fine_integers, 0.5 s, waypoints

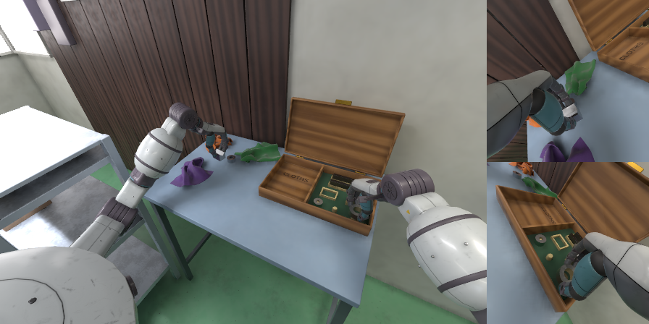R 866 -231 909, 0 0 -100, 85 53 0, 44, tips 22 26 153, 31 90 154, 5 91 155. L 883 372 966, 1 -1 -100, -98 18 -1, 29, tips 22 -33 153, 30 -82 155, 6 -83 154. Base. Camera 239 -205 1554, 65 45 -61, 52 -85 -8
86550,-23111,90908,15154,27517,53,4370,2186,2612,15289,3052,8977,15418,544,9067,15461,88255,37196,96640,20102,-24134,183,2861,2196,-3322,15314,2982,-8193,15489,596,-8253,15389,0,0,0

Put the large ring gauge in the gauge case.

86357,-23070,89983,15151,27510,59,2905,2474,5988,14279,2981,6718,14825,578,7794,15112,88185,37188,96835,20108,-24141,187,1352,2552,-6824,14113,2920,-5761,14665,645,-7151,14919,-13,-3,2
